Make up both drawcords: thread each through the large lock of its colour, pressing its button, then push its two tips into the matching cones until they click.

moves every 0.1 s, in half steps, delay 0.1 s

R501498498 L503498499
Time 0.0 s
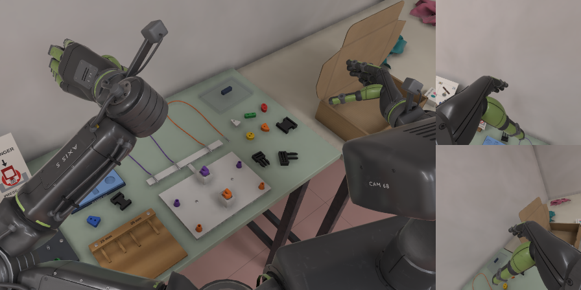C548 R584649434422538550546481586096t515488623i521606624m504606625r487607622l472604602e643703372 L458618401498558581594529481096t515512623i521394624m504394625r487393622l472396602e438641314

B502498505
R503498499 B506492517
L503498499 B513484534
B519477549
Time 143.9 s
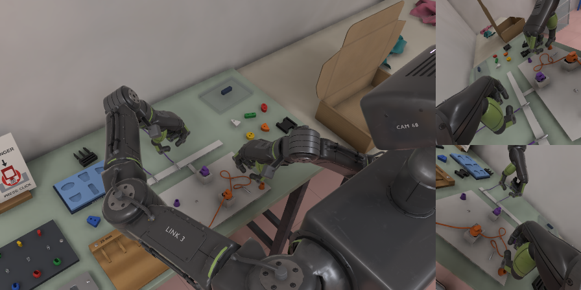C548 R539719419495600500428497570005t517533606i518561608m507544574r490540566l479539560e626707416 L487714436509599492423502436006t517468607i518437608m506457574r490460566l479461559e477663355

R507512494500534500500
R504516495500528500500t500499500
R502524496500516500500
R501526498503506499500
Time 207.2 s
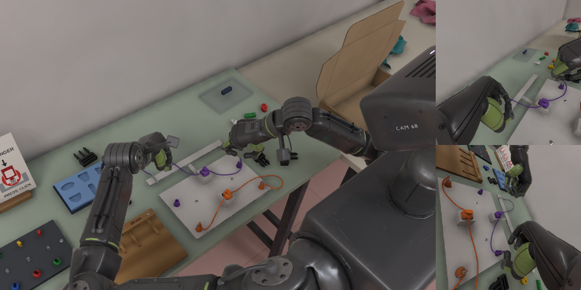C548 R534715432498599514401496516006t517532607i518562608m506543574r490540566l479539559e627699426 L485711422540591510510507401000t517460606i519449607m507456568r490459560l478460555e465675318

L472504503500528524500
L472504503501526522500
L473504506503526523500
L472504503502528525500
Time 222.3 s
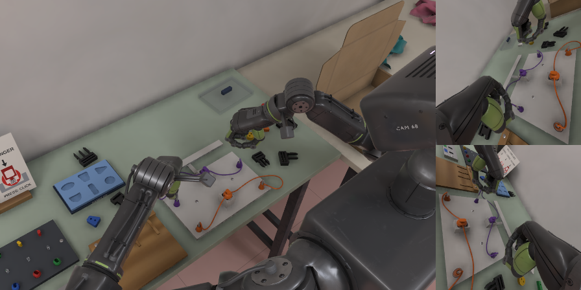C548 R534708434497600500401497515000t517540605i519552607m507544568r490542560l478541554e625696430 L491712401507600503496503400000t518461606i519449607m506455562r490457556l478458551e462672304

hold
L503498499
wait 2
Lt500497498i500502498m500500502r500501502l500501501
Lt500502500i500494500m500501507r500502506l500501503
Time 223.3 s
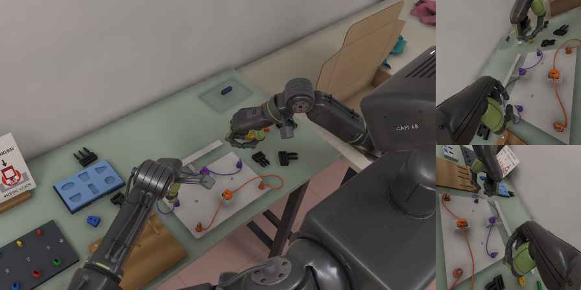C548 R534708434497600500401497515000t517540605i519552607m507544568r490542560l478541554e625696430 L491713401507600503496503400005t518468607i518439608m507457572r490459562l479461558e462673304

Lr500500502l500500501
Lr500500502
Lr500500502
Lr500500502
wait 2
L503498499502500501500t499495500i500505500
L503498497501500503500
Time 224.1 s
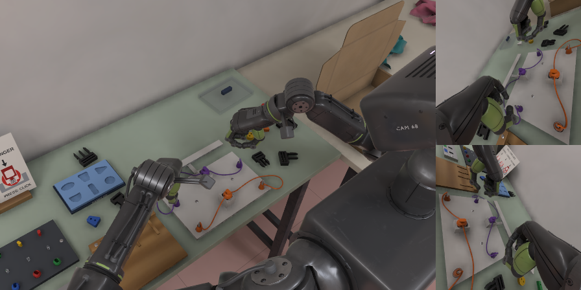C548 R534708434497600500401497515000t517540605i519552607m507544568r490542560l478541554e625696430 L491713401507600503496503400006t518468607i518438608m507456574r490460566l478461560e462673304

Rt500502500 L503496497500500504500t500496500i500505500
Ri500498499 L503496497501500507500i501505500
L505498498501500507500i501505500
Ri501498499 L503498497499500506500t500504500i501505500
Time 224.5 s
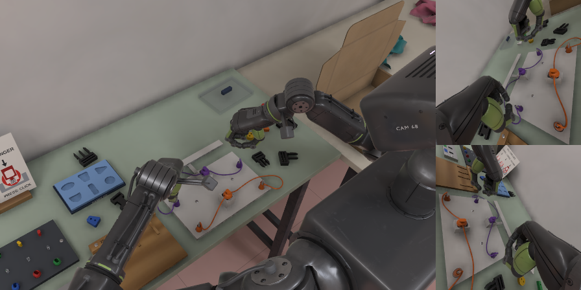C548 R534708434497600500401497515000t517540606i519552607m507544568r490542560l478541554e625696430 L491713401504600504496504400000t517463607i519444608m507456574r490460566l478461560e463673304

L503498499t501497497i501505497m500500499r500500499l500500499
L503498499501500503500t500497500i500502500m499500500r500501500l501500500
L503504499r500500501
L503510499t500497501m500500501r500500501
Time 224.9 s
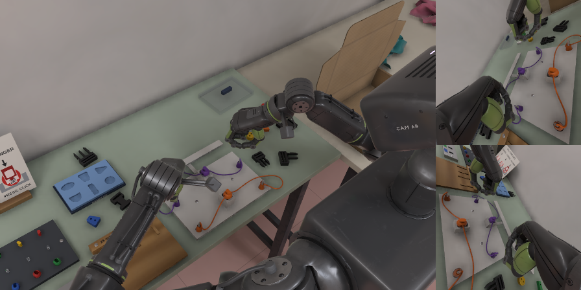C548 R534708434497600500401497515000t517540606i520552608m507544568r490542560l478541554e625696430 L492713400500600504496504400000t518462606i520449608m506456574r490460566l479461559e463673304

L501512498t500495500
L501510498t500497498i500503498
Lt500494496i501506496m500500497r500500497l500500497
Lt501498498i501503498
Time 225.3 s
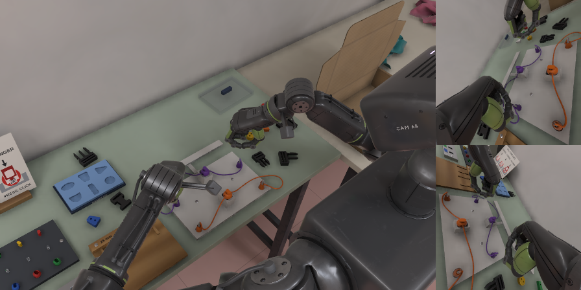C548 R534708434497600500401497515000t517540606i520552608m507544568r490542560l478541554e625696430 L492716400500600504496504400000t517460606i519449608m506457574r490460566l479461559e463674304

Lt500498499m500500497r500500497
Lm500500497r500500497l500499498
L501500498t500498499m500500497
L501504498r500499498
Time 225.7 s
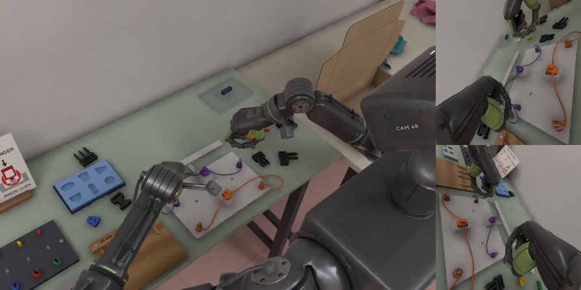C548 R534708434497600500401497515000t517540606i520552608m507544568r490542560l478541554e625696430 L492716400500600504496504400000t517460606i520449608m506456570r490460562l479461556e463674304

L501506498l500499499
L502508501
L502508501t500499499
L503508499
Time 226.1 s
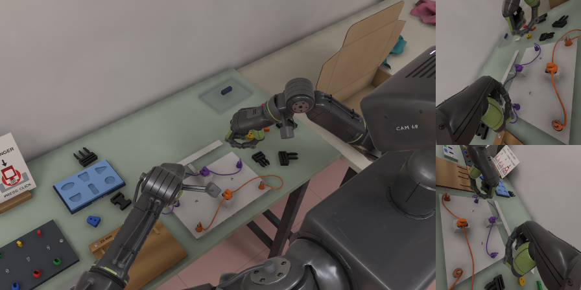C548 R534708434497600500401497515000t517540606i520552608m507544568r490542560l478541554e625696430 L492718400500600504496504400000t517460606i520449608m506456569r490459561l478459555e464675303

L501508498
L501508498
L501510498t502489495i502510494
L501512498t503482489i503517488m500500499r500499499
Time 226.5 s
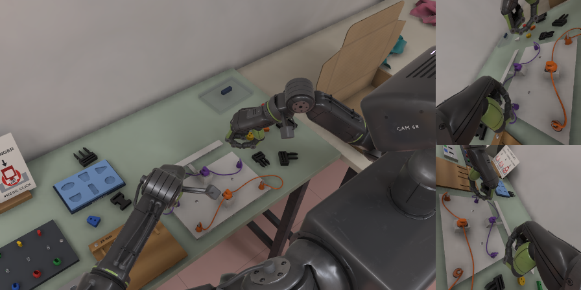C548 R534708434497600500401497515000t517540606i520552608m507544568r490542560l478541554e625696430 L492719401500600505496505400000t517460605i520450607m506456568r490459561l478459555e464676303

L501516498t504478485i504520484m500500497r500499498l500500498
Rt501501499 L502520496r500500497l500499498
L502524496m500500497r499499497l500499498
L502528496m500499498l500499498
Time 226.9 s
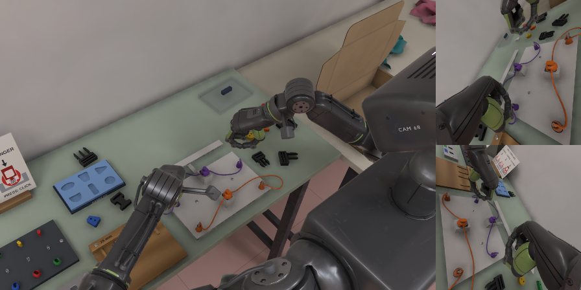C548 R534708434497600500401497515000t517540606i520552608m507544568r490542560l478541554e625696430 L492720401500600505496505400000t517460605i520450606m506456565r490458558l478459553e464676303

L500530496i504519485m500499498
L499500502500500500500m500499498r500499499
hold
hold
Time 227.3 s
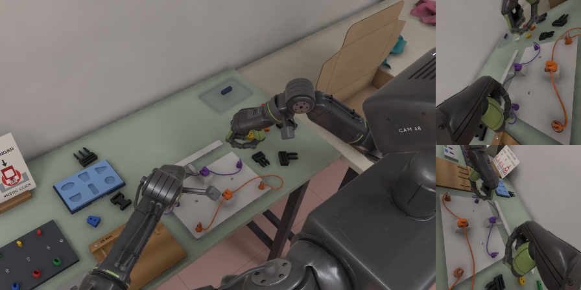C548 R534708434497600500401497515000t517540606i520552608m507544568r490542560l478541554e625696430 L492719401500600506496506400000t517459606i520450607m506455563r490457556l478458551e464676303

Li505520483
hold
hold
hold
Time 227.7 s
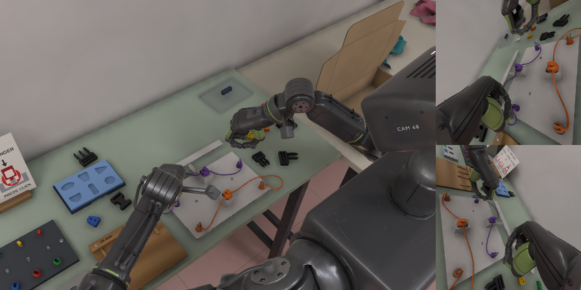C548 R534708434497600500401497515000t517540606i520552608m507544568r490542560l478541554e625696430 L492719401500600506496506400000t517459606i520450607m506455563r490457556l478458551e464676303

L501498498
L501492498
L501482498
L503476497t505478484
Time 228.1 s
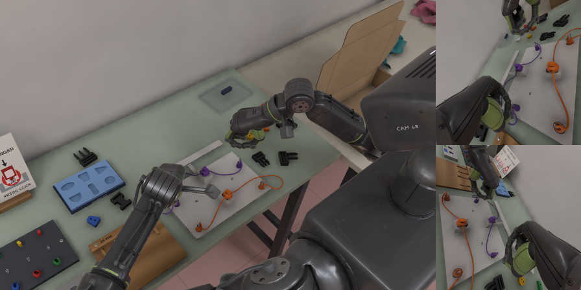C548 R534708434497600500401497515000t517540606i520552608m507544568r490542560l478541554e625696430 L491718401500600506496506400000t517459606i520450607m506455563r490457556l478458551e464676303

L503482497
L501492498
Lt504481487i504516487
Lm500500501
Lt504480486i504517486
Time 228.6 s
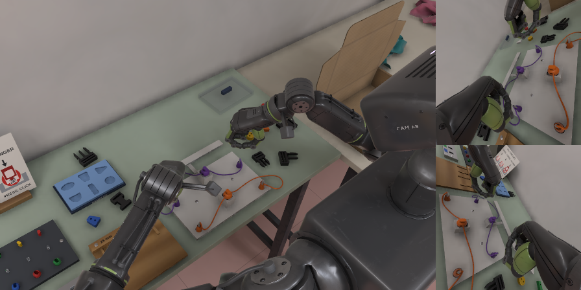C548 R534708434497600500401497515000t517540606i520552608m507544568r490542560l478541554e625696430 L492716401500600506496506400000t517459606i520450607m506455563r490457556l478458551e463675303

Lt504482487i504515487m500500499r500500499l500500499
Lt503486491i503512491m500499497r500499498l500499498
Lt502490493i502508493r500499498
Lt502494496i502504496m500499497r500499498l500499498
Lt501499498i501500499
R501484498t500498501i500501500m500499501r500499501l501499501 L503482499t500503500i500498500m500501500
